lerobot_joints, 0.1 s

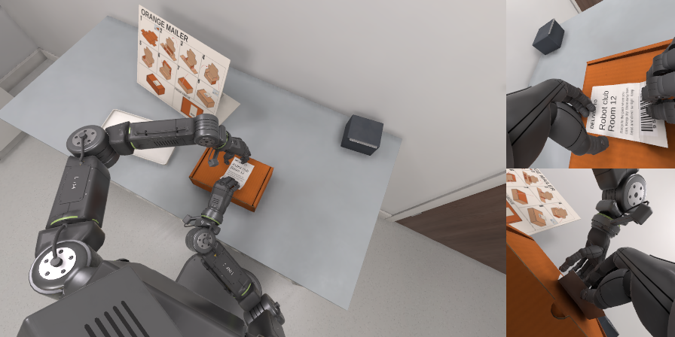R joints 8 1 -64 117 -65 -71 47, 428 74 105, 76 -8 -64, 64 18 74, 0, tips 12 35 104, 17 45 105, 3 43 106, -10 40 101, -23 41 92. L joints 74 42 -79 103 77 -65 9, 508 93 93, -14 10 -99, -61 78 16, 38, tips 12 -13 104, 17 -64 105, 3 -64 104, -11 -66 102, -23 -68 92. Torso joints 676. Base. Camera 215 -93 851, 36 15 -92, 43 -90 2
{"right_j1.pos": 8.4, "right_j2.pos": 1.3, "right_j3.pos": -64.1, "right_j4.pos": 116.7, "right_j5.pos": -65.1, "right_j6.pos": -70.8, "right_j7.pos": 46.9, "right_grip.pos": 0, "right_thumb_x.pos": 12.4, "right_thumb_y.pos": 35.4, "right_thumb_z.pos": 104.0, "right_index_x.pos": 16.9, "right_index_y.pos": 44.6, "right_index_z.pos": 105.0, "right_middle_x.pos": 3.1, "right_middle_y.pos": 42.7, "right_middle_z.pos": 105.6, "right_ring_x.pos": -10.3, "right_ring_y.pos": 40.3, "right_ring_z.pos": 100.9, "right_little_x.pos": -22.9, "right_little_y.pos": 40.9, "right_little_z.pos": 91.7, "left_j1.pos": 74.1, "left_j2.pos": 41.9, "left_j3.pos": -78.8, "left_j4.pos": 103.0, "left_j5.pos": 76.9, "left_j6.pos": -65.4, "left_j7.pos": 9.0, "left_grip.pos": 47, "left_thumb_x.pos": 12.3, "left_thumb_y.pos": -13.2, "left_thumb_z.pos": 104.3, "left_index_x.pos": 17.1, "left_index_y.pos": -64.1, "left_index_z.pos": 104.8, "left_middle_x.pos": 3.4, "left_middle_y.pos": -63.5, "left_middle_z.pos": 104.4, "left_ring_x.pos": -10.7, "left_ring_y.pos": -66.4, "left_ring_z.pos": 102.2, "left_little_x.pos": -23.4, "left_little_y.pos": -67.8, "left_little_z.pos": 91.7, "t1.pos": 675.6, "forward.pos": 0.0, "left.pos": 0.0, "turn_left.pos": 0.0}

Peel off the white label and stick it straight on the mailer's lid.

{"right_j1.pos": 8.4, "right_j2.pos": 1.3, "right_j3.pos": -64.0, "right_j4.pos": 116.8, "right_j5.pos": -65.1, "right_j6.pos": -70.8, "right_j7.pos": 46.8, "right_grip.pos": 0, "right_thumb_x.pos": 11.0, "right_thumb_y.pos": 46.5, "right_thumb_z.pos": 99.7, "right_index_x.pos": 16.4, "right_index_y.pos": 35.8, "right_index_z.pos": 101.8, "right_middle_x.pos": 3.8, "right_middle_y.pos": 38.7, "right_middle_z.pos": 104.2, "right_ring_x.pos": -10.3, "right_ring_y.pos": 40.2, "right_ring_z.pos": 100.9, "right_little_x.pos": -22.9, "right_little_y.pos": 41.3, "right_little_z.pos": 91.6, "left_j1.pos": 73.4, "left_j2.pos": 43.4, "left_j3.pos": -79.2, "left_j4.pos": 106.9, "left_j5.pos": 75.9, "left_j6.pos": -65.8, "left_j7.pos": 11.7, "left_grip.pos": 51, "left_thumb_x.pos": 12.4, "left_thumb_y.pos": -12.9, "left_thumb_z.pos": 104.4, "left_index_x.pos": 17.4, "left_index_y.pos": -66.0, "left_index_z.pos": 105.8, "left_middle_x.pos": 3.4, "left_middle_y.pos": -66.5, "left_middle_z.pos": 105.5, "left_ring_x.pos": -10.7, "left_ring_y.pos": -66.2, "left_ring_z.pos": 102.2, "left_little_x.pos": -23.4, "left_little_y.pos": -67.6, "left_little_z.pos": 91.7, "t1.pos": 675.2, "forward.pos": 0.0, "left.pos": 0.1, "turn_left.pos": 0.0}
